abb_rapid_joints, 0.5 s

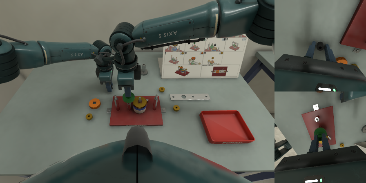R joints 103 7 -109 91 -77 73 -11, 423 34 133, 0 0 -100, 100 1 0, 13. L joints 86 21 -110 66 -85 69 -44, 556 138 15, -1 0 -100, -100 -2 1, 32. Torso joints 437. Base. Head 0 50. Camera 106 0 511, 64 0 -77, 0 -100 0
T_ROB_R: MoveAbsJ [102.8,6.8,-108.8,90.7,-76.8,72.9,-10.8], vmax, fine, tool0;
T_ROB_R: g_MoveTo 13.1;
T_ROB_L: MoveAbsJ [85.5,20.6,-110.3,65.8,-84.6,68.7,-44.2], vmax, fine, tool0;
T_ROB_L: g_MoveTo 31.8;
Set_torso [437.2];
Set_base [0.0,0.0,0.0];
Set_head [0.0,49.9];

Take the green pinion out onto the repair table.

T_ROB_R: MoveAbsJ [108.5,12.0,-104.5,96.5,-72.6,77.9,-10.3], vmax, fine, tool0;
T_ROB_R: g_MoveTo 6.0;
T_ROB_L: MoveAbsJ [87.8,21.2,-110.2,68.1,-83.9,70.2,-42.9], vmax, fine, tool0;
